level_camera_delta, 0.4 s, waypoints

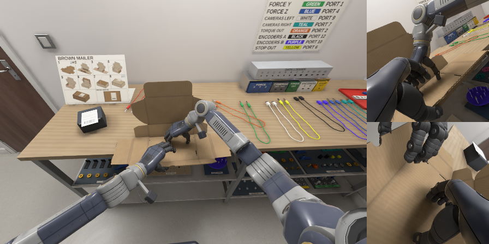R -25 573 447, -1 100 7, -100 -1 -9, 73, tips 15 3 124, 21 90 125, 4 90 125, -12 91 121, -27 89 109. L -58 526 326, 42 79 43, -36 59 -72, 59, tips 17 -9 125, 21 -82 125, 4 -82 125, -12 -83 122, -28 -85 109. Base. Head -5 44. Camera 1470, 0 69 72, 100 0 0

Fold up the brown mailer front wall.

R502515499499500499499t500501501i501502501m500500500r500500500l499503499 L468482545500483501484t495494499i500500500m500501500r500500500 B500500500
